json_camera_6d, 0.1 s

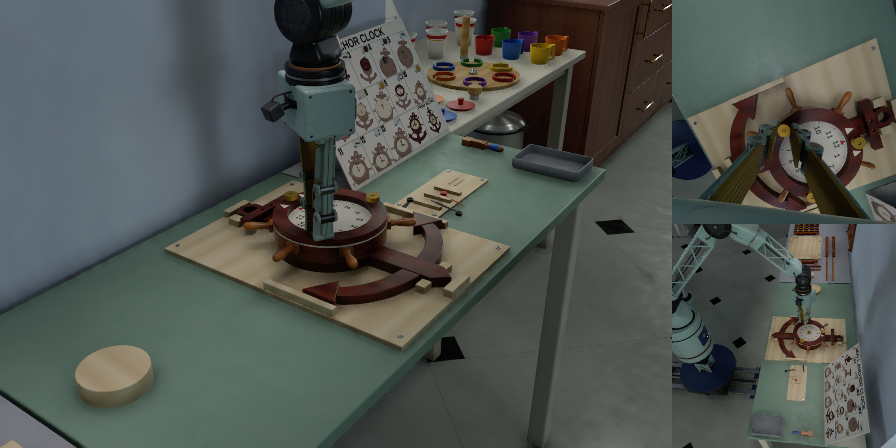R -28 -5 1230, 1 89 46, -39 -42 82, 24. Base. Camera 657, -1 -89 -46
{"arm": {"position": [-0.028, -0.005, 1.230], "rotation": [-0.920, 0.192, -0.341, -0.391, -0.423, 0.817], "gripper": 0.024}, "base": [0.000, 0.000, 0.000]}

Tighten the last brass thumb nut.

{"arm": {"position": [-0.026, -0.005, 1.229], "rotation": [-0.990, 0.076, -0.118, -0.140, -0.459, 0.878], "gripper": 0.014}, "base": [0.000, 0.000, 0.000]}
